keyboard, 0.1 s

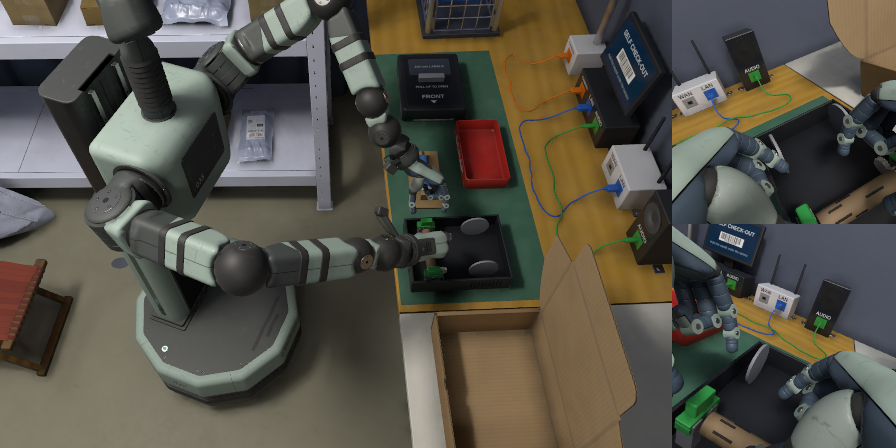R 190 1124 715, 12 84 53, 99 -16 4, 31, tips 13 9 105, 12 69 105, 5 37 62, -9 34 56. L 188 1102 785, 2 85 -53, -100 -1 -4, 36, tips 13 -6 105, 13 -73 105, 5 -37 62, -8 -34 56. Base. Camera 1995, -1 83 56, 100 2 0

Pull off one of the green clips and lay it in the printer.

R> x1 L> f1
